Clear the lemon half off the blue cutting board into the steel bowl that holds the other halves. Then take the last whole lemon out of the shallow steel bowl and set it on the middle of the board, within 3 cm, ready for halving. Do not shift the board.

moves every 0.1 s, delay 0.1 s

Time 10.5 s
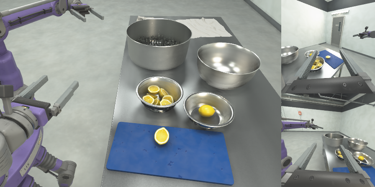C542 R446585359523507597597504477080e345577355 L449587474564507424425486435080e361577429

hold
R500497500 L500496500
R501488500e501490500 L501488500e501490500
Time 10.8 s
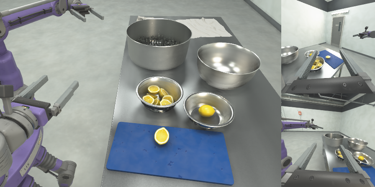C542 R446585359523507597597504477080e345577355 L449587474564507424425486435080e361577429

R501479500500500499500e501481501 L501480500500500499500e502479499
R502474500e501475502 L502475500e503473499
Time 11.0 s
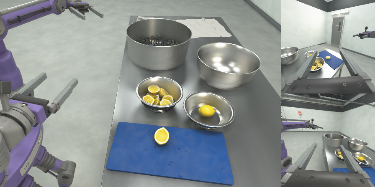C542 R446579359523507597597503477080e345573355 L448581474564506424425486435080e361573429

R503478500e501477502 L503478500e504475499
R500481500e502479502 L501481500e504477498
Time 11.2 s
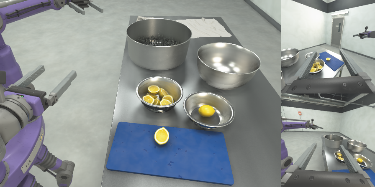C542 R447574359523507597597503477080e345568356 L450576474564506424425486435080e362568429

R498489500e501482503 L498488500e504480498
R498498500500500501500 L498498500500500501500
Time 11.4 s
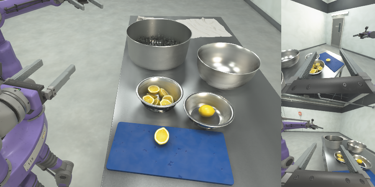C542 R446571359523507597597502477080e346565356 L449573474565506424425486435080e363563428

hold
R498502500 L498502500
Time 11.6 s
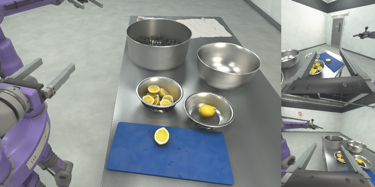C542 R447572358523507597597504477080e346564356 L450574474564507424425485435080e363562428

hold
hold
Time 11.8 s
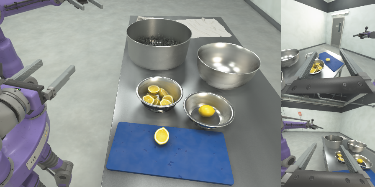C542 R445572359523507597597503477080e345564356 L448574474564507424425486435080e363563428

L510505491502502500500
L517512482505503500500
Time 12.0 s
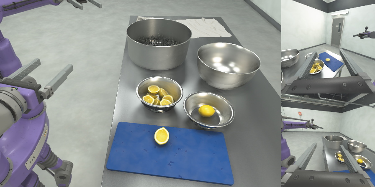C542 R446572359523507597597504477080e345564356 L450575473564508423424486436080e363563428

L521518473508505500500
L525523467510506501500
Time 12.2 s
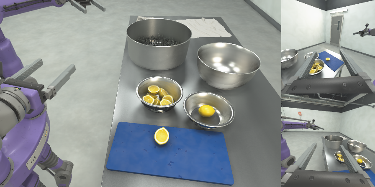C542 R446572359523507597597504477080e346564356 L453577469562510422423489437080e363563428

L530527462512507501500
L533530461514508501500
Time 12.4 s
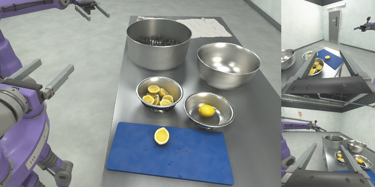C542 R446572359523507597597503477080e345564356 L460584459557519420419494441080e361563427

L533531460515509501500
L532532461516510501500
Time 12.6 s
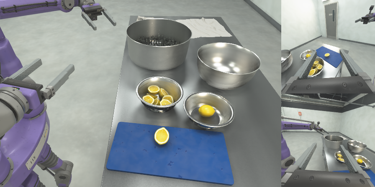C542 R446572359523507597597504477080e345564356 L466589453553526419416499445080e361563428

L532532461516510500500
L532533461516510500500
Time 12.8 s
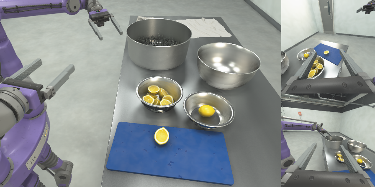C542 R446572359523507597597504477080e345564356 L474597442545537419411506454080e363563431

L532534462517510501500
L532534463517510501500
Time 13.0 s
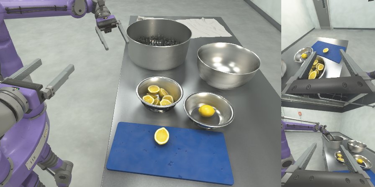C542 R446572359523507597597504477080e345564356 L480605434538547421408510462080e366563433

L532533463517510501500
L532534463517510500500
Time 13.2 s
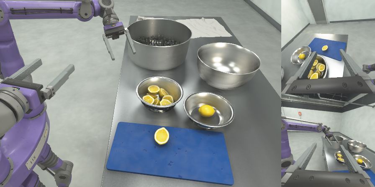C542 R446572359523507597597504477080e345564356 L487612426532557424405514471080e371563435

L531534464517510500500
L531535464517510500500
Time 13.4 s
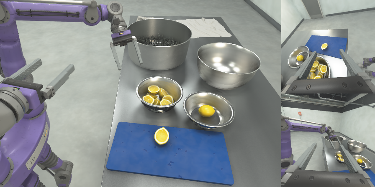C542 R446572359523507597597504477080e345564356 L494619418526566430404517480080e377564436

L531535465516510501500
L531535465516510501500
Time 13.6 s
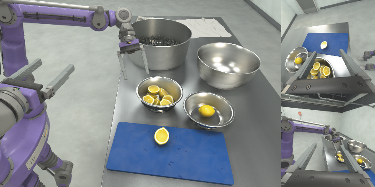C542 R446572359523507597597503477080e345564356 L500627410521574436402518490080e385567436

L530536466516509500500
L530536466515509500500
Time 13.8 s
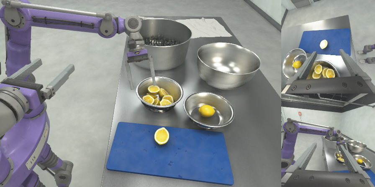C542 R446572359523507597597504477080e345564356 L507635403516582444402519499080e393570434

L529537467514509500500
L528537468514508500500
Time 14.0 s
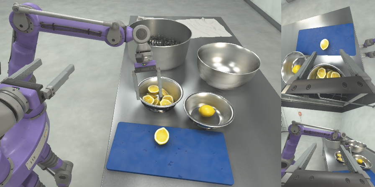C542 R446572359523507597597504477080e345564356 L513643396512587452402518508080e402574431

L524535472512507500500
L519532477510506500500
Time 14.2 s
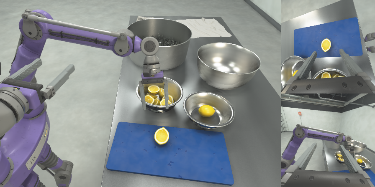C542 R446572359523507597597504477080e345564356 L518650389510591460403517515080e410579427

L513528484507505500500
L508522489505503500500
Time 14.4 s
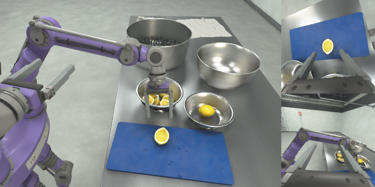C542 R446572358523507597597504477080e345564356 L521657385508593465403516520080e415583424

L503513495503501500500
hold
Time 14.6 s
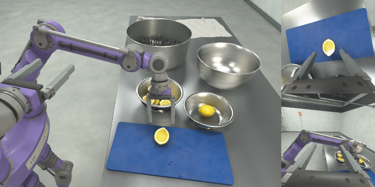C542 R446572359523507597597504477080e345564356 L522660384508594467403515521080e416585423

hold
hold
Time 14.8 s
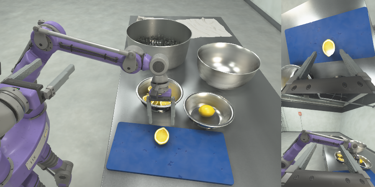C542 R446572359523507597597503477080e346564356 L522660384508594467403515521080e416585423

hold
hold
L501514496
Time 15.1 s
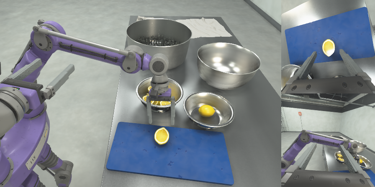C542 R446572359523507597597504477080e346564356 L522660384508594467403515521080e416585423

L502528492
L503534490
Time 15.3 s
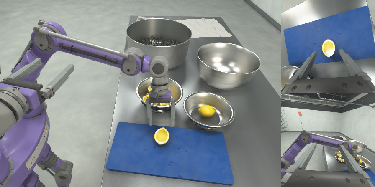C542 R446572359523507597597503477080e346564356 L522666382508594467403515521080e418586422

L503532491
L502527493
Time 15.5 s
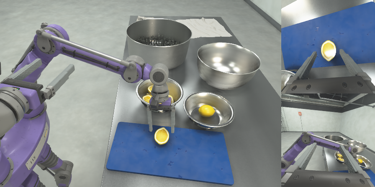C542 R446572359523507597597504477080e346564356 L523671381508594467403515521080e419587422

L501520495
L501511497
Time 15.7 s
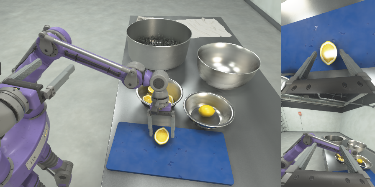C542 R446572359523507597597504477080e346564356 L523677379508594467403515521080e421590421

L500504499
hold
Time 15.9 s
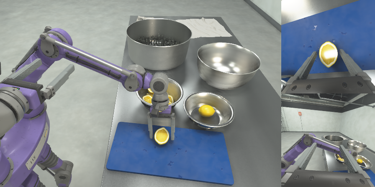C542 R446572359523507597597504477080e346564356 L523678379508594467403515521080e421590421

L500499500500501500494
L500500500
hold
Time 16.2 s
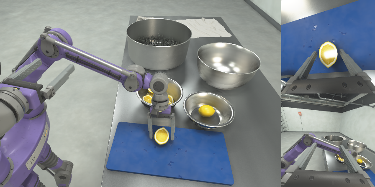C542 R446572359523507597597503477080e346564356 L523678379508594467404515522080e422590421

L500500500500500500494
L500499500500500500494
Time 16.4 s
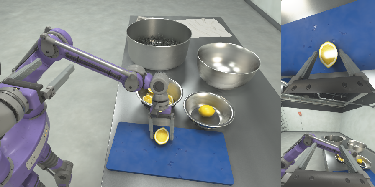C542 R446572359523507597597504477080e346564356 L523678379508594467404515522072e422590421

L500499500500500500494
L500500500500500500494
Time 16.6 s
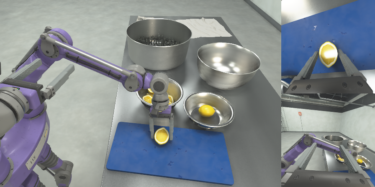C542 R446572359523507597597504477080e346564356 L523678379508594467404515522066e421590421

L500500500500500500494
L500500500500500500494
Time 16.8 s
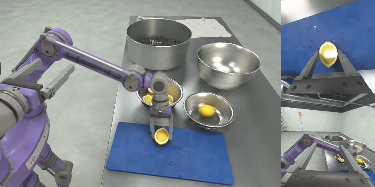C542 R446572359523507597597504477080e346564356 L523678379508594467404515522062e421590421

hold
L500500500500500500494
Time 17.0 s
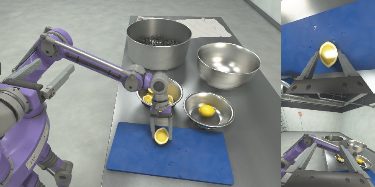C542 R446572359523507597597504477080e346564356 L523678379508594467404515522059e421590421

L500500500500500500494
hold
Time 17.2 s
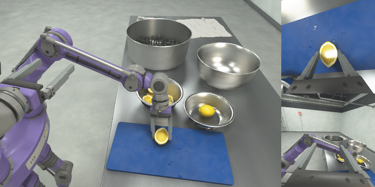C542 R446572359523507597597504477080e346564356 L523678379508594467404515522057e421590421

hold
L500488501500500500494
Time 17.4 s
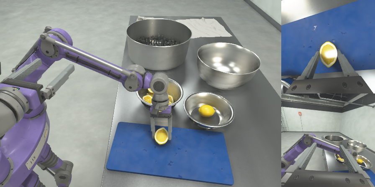C542 R446572359523507597597504477080e346564356 L523678379508594467404515522056e421590421

L500475503500499500500
L500463508500495500500
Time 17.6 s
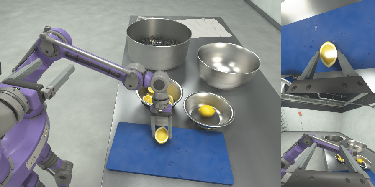C542 R446572359523507597597504477080e346564356 L523673379508594467403515521056e420589421

L501458515500490500500
L502459526499486500500
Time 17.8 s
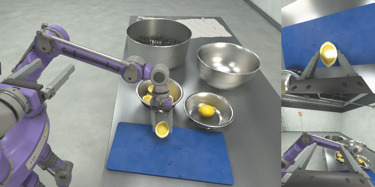C542 R446572358523507597597504477080e346564356 L524664382510594468402515515056e417586422

L502465534499483500500
L502474540500482500504
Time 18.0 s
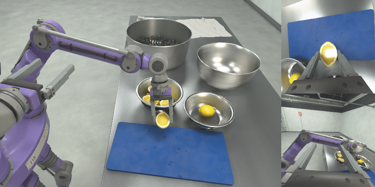C542 R446572358523507597597504477080e346564356 L524657389514594469401515503056e414582425

L502481542500482500500
L502487543500482500500
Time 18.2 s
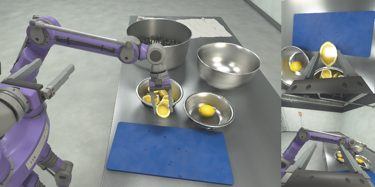C542 R446572359523507597597504477080e346564356 L524653396517594470401515493056e412581426

L502492544500482500500
L502497546501482500500
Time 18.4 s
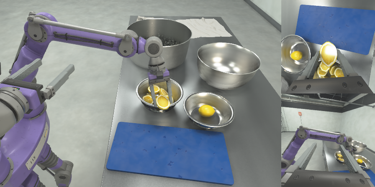C542 R446572358523507597597504477080e346564356 L525651405520594473403515479056e410579429

L502501547501481500500
L501507547500481500500
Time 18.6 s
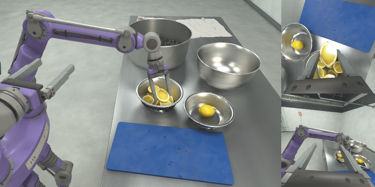C542 R446572359523507597597504477080e346564356 L526650418525594477408515463055e407577433

L501512546500482500500
L502519542500484500500
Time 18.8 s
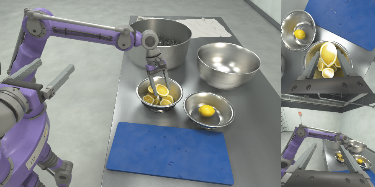C542 R446572359523507597597504477080e346564356 L526652425527594479412515454055e406577434

L502525536500486500500
L501529525501491500500
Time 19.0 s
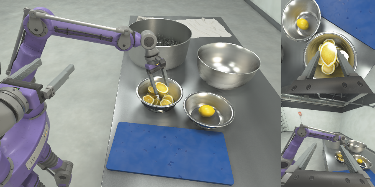C542 R446572359523507597597503477080e346564356 L526658436530594483420515442055e407577437

L500528514501496500500
L500523506
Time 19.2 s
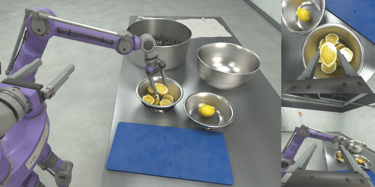C542 R446572359523507597597504477080e346564356 L526664439530594485422515440055e408578438

L500516502
L500508500
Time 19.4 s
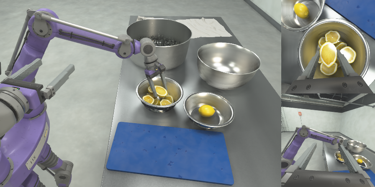C542 R446572359523507597597504477080e346564356 L526668440530594485422515439055e409579438

hold
hold
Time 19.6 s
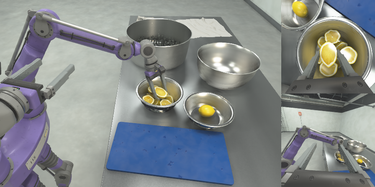C542 R446572359523507597597504477080e346564356 L526669439530594485422515440055e410579438

L500500500500500500516
hold
hold
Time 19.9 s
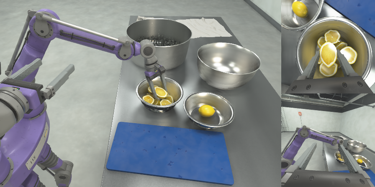C542 R446572359523507597597504477080e346564356 L526669439530594485422515440066e410579438

hold
hold
